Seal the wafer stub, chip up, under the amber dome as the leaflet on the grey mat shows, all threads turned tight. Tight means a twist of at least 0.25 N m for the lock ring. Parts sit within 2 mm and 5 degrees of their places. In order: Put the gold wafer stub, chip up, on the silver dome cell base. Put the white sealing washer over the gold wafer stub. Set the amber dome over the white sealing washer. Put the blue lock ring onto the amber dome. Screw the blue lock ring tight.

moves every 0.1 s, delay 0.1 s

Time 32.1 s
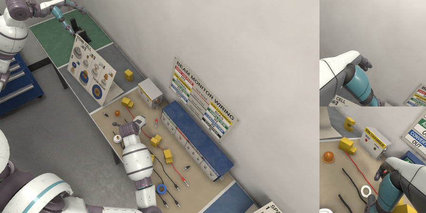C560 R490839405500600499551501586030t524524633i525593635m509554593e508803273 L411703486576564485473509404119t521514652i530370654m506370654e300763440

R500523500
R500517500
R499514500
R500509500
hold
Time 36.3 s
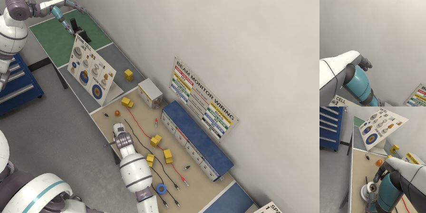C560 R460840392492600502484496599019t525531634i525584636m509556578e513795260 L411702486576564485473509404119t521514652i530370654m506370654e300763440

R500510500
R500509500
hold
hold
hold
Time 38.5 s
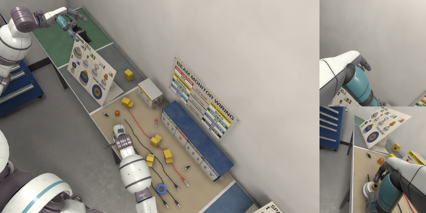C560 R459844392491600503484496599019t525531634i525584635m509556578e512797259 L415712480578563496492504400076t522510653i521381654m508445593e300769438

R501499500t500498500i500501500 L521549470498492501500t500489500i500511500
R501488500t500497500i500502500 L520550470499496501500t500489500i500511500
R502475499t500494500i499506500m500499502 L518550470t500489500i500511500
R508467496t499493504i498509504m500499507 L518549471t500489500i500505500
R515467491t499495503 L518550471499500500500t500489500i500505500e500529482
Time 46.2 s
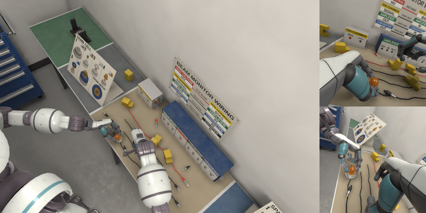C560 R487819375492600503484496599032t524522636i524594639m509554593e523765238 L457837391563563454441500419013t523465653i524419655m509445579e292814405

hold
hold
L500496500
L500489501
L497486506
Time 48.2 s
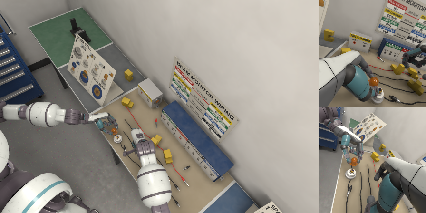C560 R487819375492600502484496599032t524522636i524594639m509554593e523765238 L453831398563563454441500419013t522465653i523418655m509445579e288808410

L511501485
L506505491
L502510497
L500512500
L500513500
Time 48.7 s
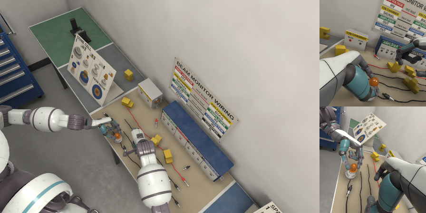C560 R487819375492600503484496599032t524522636i524594639m509554593e523765238 L457833392563563455442500419013t522465653i523418655m509445579e293813406

L500511500
L500509500
L500505500
hold
Lt500489498i501513497
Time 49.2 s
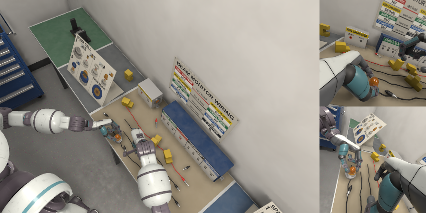C560 R487819375492600503484496599032t524522636i524594639m509554593e523765238 L457838392563563455442500419013t523465653i524419655m509445579e292815404

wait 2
Rt501498504i500503505m499500505
Rt501488513i502516514m498504525
Rt502476516i506527515m498530551
Rt496470511i506525509m501558553
Rt498478503i507514502m502569534
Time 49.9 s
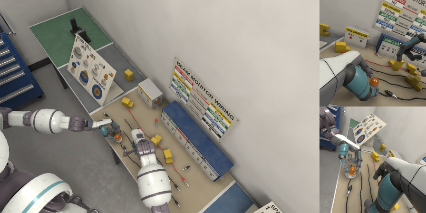C560 R487819375492600502484496599055t525510649i525612652m507559620e523766238 L457838392563563455442500419013t522465653i523419655m509445579e292815404

Rt498488499i505504500
Rt499495499i504504500m501524501
hold
Ri501504499
hold
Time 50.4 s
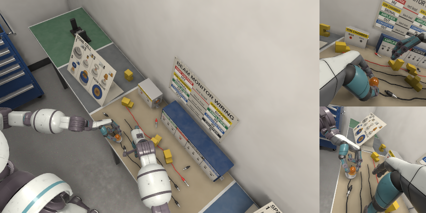C560 R487819375492600502484496599119t521486652i534629654m509630655e523765238 L457838392563563455442500419013t522465653i523419655m509445579e292815404

R502500498500499500500t500502501i500496501m500498500 Lt500491498i501510498
R511499490500495500500t500505501i500492501m500495500 Lt500497499i500503499
R521499480500490500500t500508501i500489501m500491500 Lt500501500i500499500
R530498472500486499500t500510501i500489500m500490500
R534498467500483499500t500512501i500490500m500489500 L500501499t500501500i500499500
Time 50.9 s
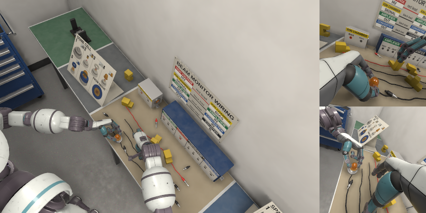C560 R493819369492600502473496596110t521491653i534620655m509624654e523760233 L457838392563563455442500419015t523466653i523417655m509445579e292815404

R535498465500482499500i500490500m500489500 Lt500501500
R534500464499482499500i500490500m500489500 L499498501t500503500i500497500
R533502461499481499500t500502498i500496500m500489500 L496490503t500507500i499493500m500501504
R531503458500479499500t500505499i500496500m500495500 L492479507t500509500i499491500m500500507
R529505455500476499500t500508500m500496500 L487472514t499507500i499494500m500500507e488479518
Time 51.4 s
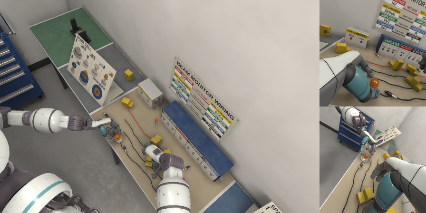C560 R512819349495600500442497581083t521503654i534606655m509606655e522743222 L456835393563563455442500419022t522471653i522412655m509445581e292814405

R528506453499473499500t500501500 L484469522m500500508e484472522
R528506452499470498500t500504501i500496500m500496500 L482472533m500500507e481467523
R528506452500468498500t500501500i500499500m500499500 L481476544m500500505e478462523
R522506460500473499500t500503500 L480479549e478460522
R516504470499480499500i500502500m500501500 L481479548m500500501e479461519
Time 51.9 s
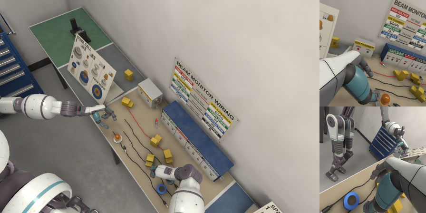C560 R527822324499600501408498540073t522509654i534603655m509603655e521733218 L447821410563563455442500419029t522476653i522408655m509445592e283799415

R509503483498488499500t500499500i500501500 L483482541e483467514
Rt500503500i500498500m500498500 L487486532e487474510
R500501499t500501500i500501500m500501500 L493493517e493486505
Rt500502500i500499500m500499500 Le497496501
Ri500501500m500501500
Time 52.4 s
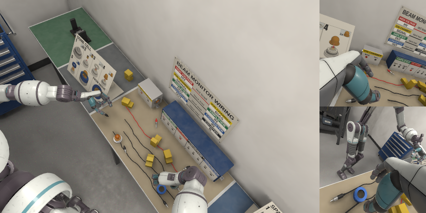C560 R530822318500600500404500527071t522511654i534603655m509603655e521733218 L440814426563563454441499419030t521476653i522408655m509446592e275783422

R500500500500500500500m500501500 L500500500
R500502500i500501500
R498514499
R495527497
R494534497
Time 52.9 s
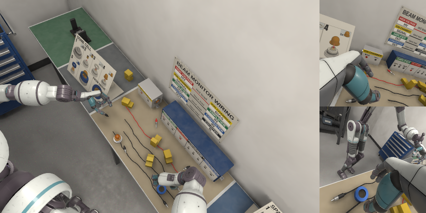C560 R530826318500600500404500527072t522512654i534604655m509604655e521734218 L440814426563563454441500419030t521476653i522408655m509446592e275783422

R496534497
R497528498
R498522499
R499517499
R499514500
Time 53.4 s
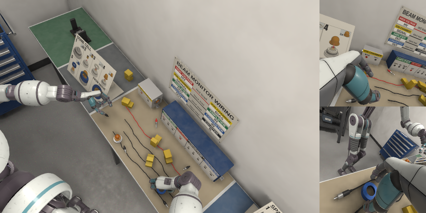C560 R528842317499600500404499527072t522512654i534604655m509604655e521742220 L440814426563563454441500419030t521476653i522408655m509446592e275783422

R500508500
R501503500
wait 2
Ri500499500m500498500
R500500500t500504500i500496500m500495500
hold
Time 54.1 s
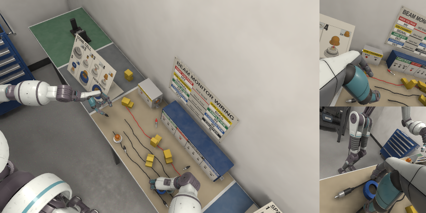C560 R528845317500600500404500527071t522512654i534604655m509604655e521744220 L440814426563563454441500419030t521476653i522408655m509446592e275783422

Ri500495500m500495500
Rt500503500i500495500m500495500
Rt500503500i500495500m500495500
Rt500504500i500495500m500495500
Ri500494500m500495500
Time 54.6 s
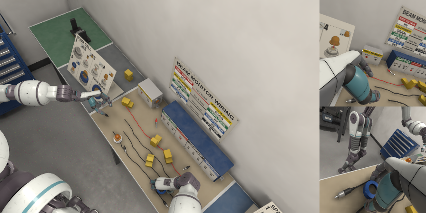C560 R528845317500600500404500527060t522516654i534597655m509596655e521744220 L440814426563563454441500419030t521476653i522408655m509446592e275783422

Rt500505500i500494500m500495500
Ri500494500m500495500
Rt500505500i500494500m500495500
Rt500505499i500497499m500498499
Rt501516497i499494498m500494498
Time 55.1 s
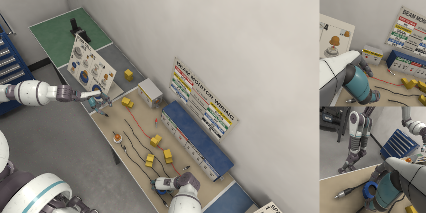C560 R528845317500600500404500527051t522518654i534589655m509589655e521744220 L440814426563563454441500419030t521476653i522408655m509446592e275783422

Rt501526495i499490497m500490496
R500498500t502527494i498488497m500489496
R499490501t502527495i498485497m499487496
R498481503
R491477510
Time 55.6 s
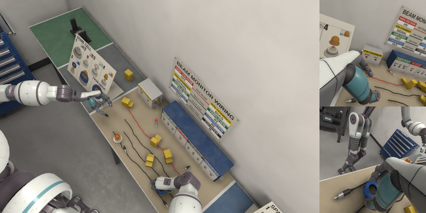C560 R528842317500600500404500527048t522521653i534589654m509589654e521743220 L440814426563563454441500419030t521476653i522408655m509446592e275783422

R481479519
R473482527e503508508
R469484533
R467486536500499500500
R465488536
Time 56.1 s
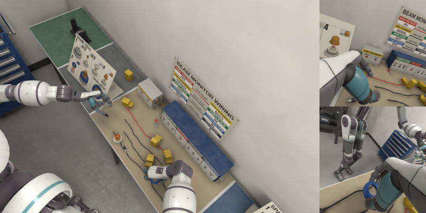C560 R515831330500600500404500527048t522521653i534589654m508589654e522745223 L440814426563563454441499419030t521476653i522408655m509446592e275783422

R465490537501498501500
R465491537501497501500
R465492537500496500500
R464492537500495500500
R464493537500493500500
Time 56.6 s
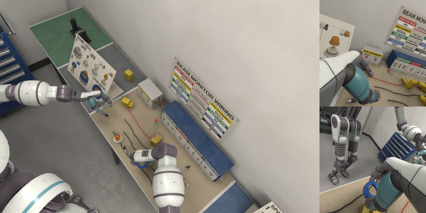C560 R496826350500600500402500521048t522521653i534589654m508589654e523763237 L440814426563563454441500419030t521476653i522408655m509446592e275783422

R464494536500491500500e499530547
R464496537500488501500e498528552
R465497537501485501500
R467500535500484500500
R470500533500483499500
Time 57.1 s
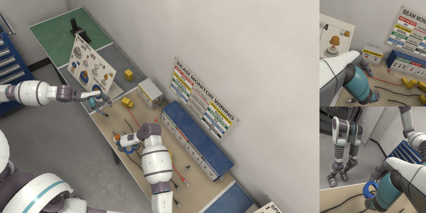C560 R476824370499600500400499499048t522521653i534589654m508589654e522780264 L440814426563563454441499419030t521476653i522408655m509446592e275783422

R472501531500482500500
R476502528500482500500t501527494
R478503526500482500500
R480503524501483500500
R482503521501484500500e493495539
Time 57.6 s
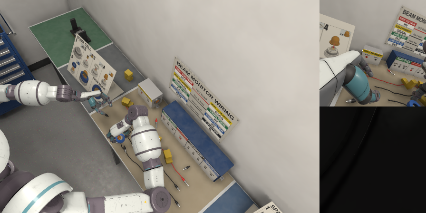C560 R463825386499600500406499466048t522521653i534589654m508589654e516789293 L440814426563563454442500419030t521476653i522408655m509446592e275783422

R486503517500487499500e498487533
R493501510500493499500e500490519
R497501503500498500500e500497506
hold
hold
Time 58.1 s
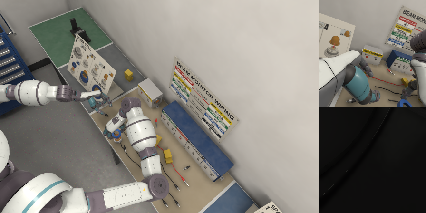C560 R458827392500600500413500451048t521521653i534589654m508589654e514786307 L440814426563563454441499419030t521476653i522408655m509446592e275783422

R502506498
R503512498500499500500
R503516498
R501516499
R500517499
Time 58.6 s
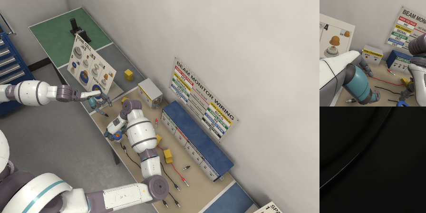C560 R459832391500600500413500451048t521521653i534589654m508589654e513787305 L440814426563563454441500419030t521476653i522408655m509446592e275783422

R500516500
R500513500
R499510500
hold
R500501500
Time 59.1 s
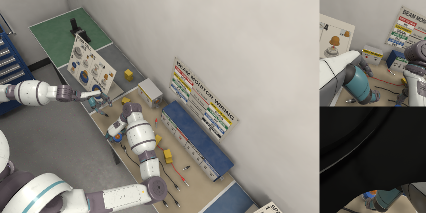C560 R459839391500600500413500451048t521521653i534589654m508589654e512790304 L440814426563563454441500419030t521476653i522408655m509446592e275783422

hold
hold
R501501500
R501502500500502500500
R500502500500511500500
R500501500500521500500
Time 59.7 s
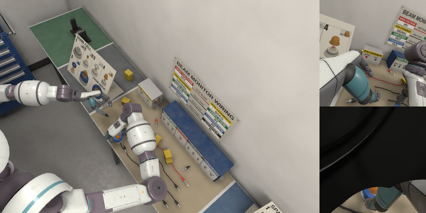C560 R459839391500600500412500452048t521521653i534589654m508589654e512791304 L440814426563563454441500419030t521476653i522408655m509446592e275783422

R500502500500534500500
R500503500500544500500
R500504500501548500500e507502450
R501504500501549500500
R501504500501547500500
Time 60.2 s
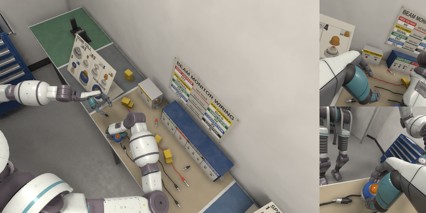C560 R459840392500600499401501516048t521521653i534588654m508589654e515793286 L440814426563563454441500419030t521476653i522408655m509446592e275783422

R502504500501545500500
R502504500501544500500
R502504500501543500500
R502504500500543499500
R502504500500543499500e481525485
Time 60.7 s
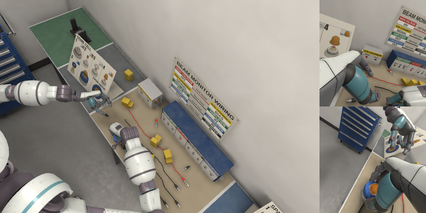C560 R459840392499600500447500585048t521521653i534588654m508589654e514794267 L440814426563563454441500419030t521476653i522408655m509446592e275783422

R501505500500543499500e474534492
R501505499500546499500
R501505499499548498500
R501505499499549498500
R501505499499547498500
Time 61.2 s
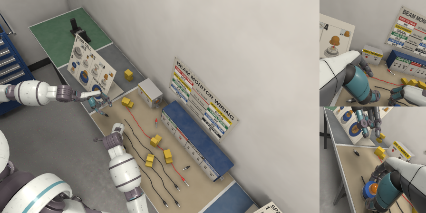C560 R459839392498600501528500596047t521521653i534588654m508589654e500812265 L440814426563563454441500419030t521476653i522408655m509446592e275783422

R500504499498540498500
R500504499498529499500
R500505499498515499500e486509515
hold
hold
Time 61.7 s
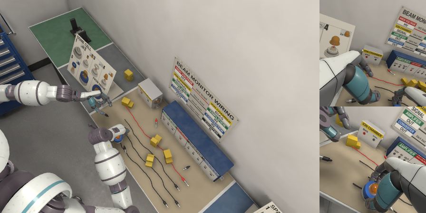C560 R460839392499600502579500561048t521521653i534588654m508588654e482827276 L440814426563563454441500419030t521476653i522408655m509446592e275783422

hold
R500503499t501518497i499491498m500492498
R500501499t500504500i500498500m500498500
R500500499t500499500i500501500m500501500
R500499499
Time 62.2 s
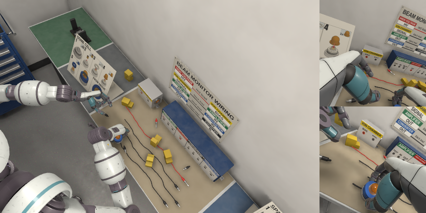C560 R460839392500600501579500561049t521520653i534589654m508589654e482827277 L440814426563563454441499419030t521476653i522408655m509446592e275783422

R499498499t500500499i500501500m500501500
R499497499t500500499i500501500
R499497498t500497500i500503500m500503500
R498498497500498500500t500495501i500509500m500508500
R499499498500490500500t500497501i499509500m500510500
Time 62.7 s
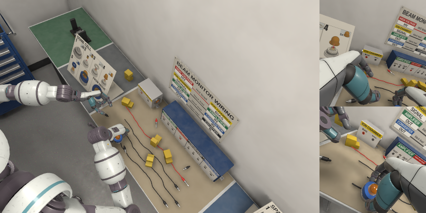C560 R460838392500600501579500561054t521518652i534592655m508592654e482827277 L440813426563563454441500419030t521476653i522408655m509446592e275783422

R500500499500479500500t500501500i500505500m501505500
R501500500500466500500
R501501500500455501500i500499500e544461469
R502500500500451501500t500501500
R502499500501451502500
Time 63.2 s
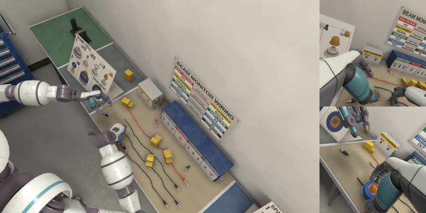C560 R459838391501600499541500591063t521516653i534599655m509599654e496816268 L440813426563563454441500419030t521476653i522408655m509446592e275783422

R501499500501453503500
R502499500501456503500
R502499500501458503500
R501500501500458502500
R501499501500458502500
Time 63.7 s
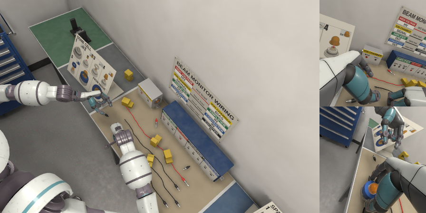C560 R459838391502600500457501590062t521517653i533599655m509599654e513795264 L440814426563563454442500419030t521476653i522408655m509446592e275783422

R501499501500457502500
R500499501500455502500
R500500502499453501500
R500500502499451501500
R499499501499450501500
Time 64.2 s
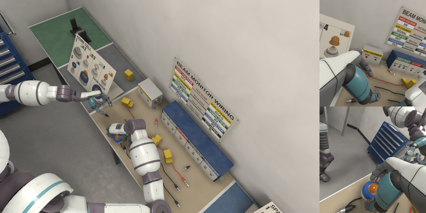C560 R460838391501600501404500529062t521517653i533599655m509599654e517791281 L440814426563563454442500419030t521476653i522408655m509446592e275783422

R499499501499452500500
R500499501499460499500
R500499501499470499500
R500500500498483499500
R500500500
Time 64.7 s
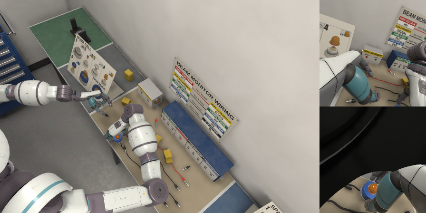C560 R459838391499600501412500452062t521517653i533599655m509599654e513789303 L440814426563563454441500419030t521476653i522408655m509446592e275783422

hold
hold
R500502500t500502500i500498500m500498500
R499503500t500505500i500495500m500495500
R499503500
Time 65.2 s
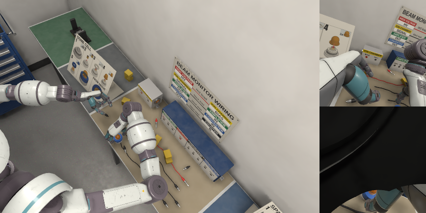C560 R460838391500600500415500448061t521517653i533598655m509599654e512789305 L440814426563563454441500419030t521476653i522408655m509446592e275783422

R500502500t500504500i500495500m500495500
R500502500t500499500i500495500m500495500
Ri500495500m500495500
R500502500t501500500i500499500m499500500
R500502500500502500500t501511499i500497499m500498499
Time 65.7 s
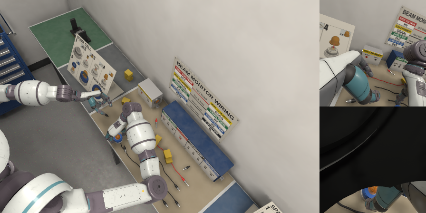C560 R459839391500600500415500448052t521519653i534591655m509591654e512790305 L440814426563563454441500419030t521476653i522408655m509446592e275783422

R500503500500510500500t502522497i499493499m500494498
R500504500500521500500t502528495i499489498m500489497
R500506500500534500500t502525495i499488498
R500507500501544500500t502526495i498486498m499487497
R500507500501549500500e507503448
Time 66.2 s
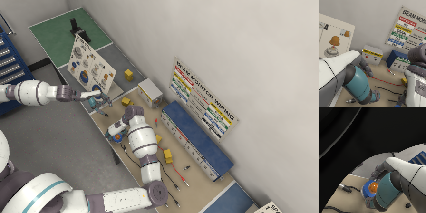C560 R459840392500600499403500477047t521523653i534591654m509591654e513791297 L440814426563563454441500419030t521476653i522408655m509446592e275783422

R501506500501550500500
R501507500501548500500i499487497
R501507500501546500500
R501507500501544500500
R501507500501542500500
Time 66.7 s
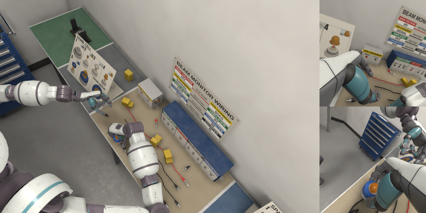C560 R459840392501600499422501562047t521523653i534590654m508590654e516792273 L440814426563563454441499419030t521476653i522408655m509446592e275783422

R501507500501542500500
R501507500501542500500e481525482
R501507500501543499500e474534489
R501507501500546499500
R501507501500549499500
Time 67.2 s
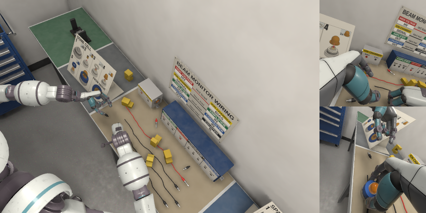C560 R459840392499600500490500599046t520523653i535590654m508590654e509801263 L440814426563563454441499419030t521476653i522408655m509446592e275783422

R501507500500550498500
R501507500499548498500
R500506501499541498500
R500506501499531498500
R500506500499517498500
